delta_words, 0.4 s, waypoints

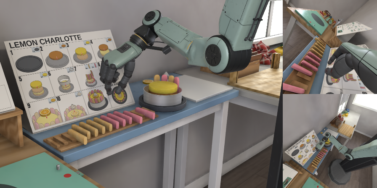R -83 382 1172, -21 97 7, -78 -12 -62, 6, tips 19 38 149, 21 74 150, 8 52 90, -14 48 80. Base. Camera 486, 1 32 95, 100 -2 0

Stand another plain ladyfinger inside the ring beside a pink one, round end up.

R left 99 down 25 near 84 tipnear 16 ccw 3 tipright 21 close 1t500500500i500500500m500501500r500500500 B500500500
